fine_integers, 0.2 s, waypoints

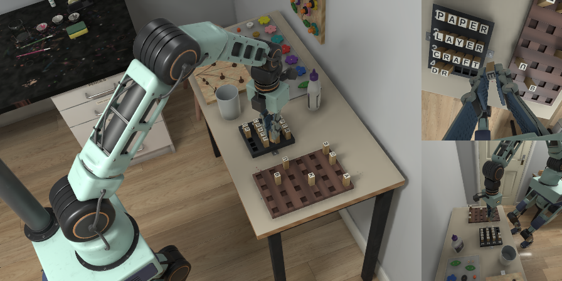R 556 90 116, -1 0 -100, 27 -96 0, 13. Base. Camera 94 -621 1126, 23 60 -76, 83 -54 -17
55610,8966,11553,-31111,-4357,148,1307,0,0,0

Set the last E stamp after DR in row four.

54332,12595,11296,-29151,-11530,116,728,-10,1,0
